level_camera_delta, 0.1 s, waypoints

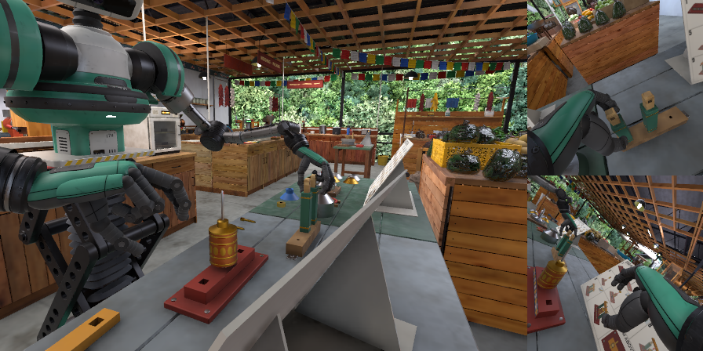R -139 140 345, 53 81 25, 73 -59 34, 56, tips 15 12 124, 24 82 125, 6 83 125, -10 40 66, -21 39 60. L 152 199 808, -10 95 -29, -91 3 42, 48, tips 15 -16 124, 23 -78 125, 6 -78 125, -10 -40 66, -21 -39 60. Base. Camera 336, 0 19 98, 100 -1 0

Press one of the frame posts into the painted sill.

R500500500500500500501t500499500i500500500m500499500r500500500l500500500 L500500500500500500487t500493500i500508500m500507500r500500499l500500500 B500499500
